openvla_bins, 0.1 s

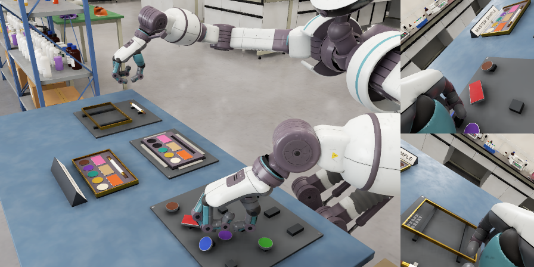R -270 -193 1383, -1 90 44, -88 20 -44, 4, tips 24 41 133, 27 75 135, 8 54 93. L 53 209 773, -1 89 45, 100 0 3, 16, tips 25 -33 133, 26 -85 135, 8 -54 93. Camera 554, 0 -89 -45

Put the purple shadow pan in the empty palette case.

128 128 128 128 128 128 9 128 128 128 128 128 128 128 128 128 128 131 129 128 128 128 36 128 128 128 128 128 128 128 128 128
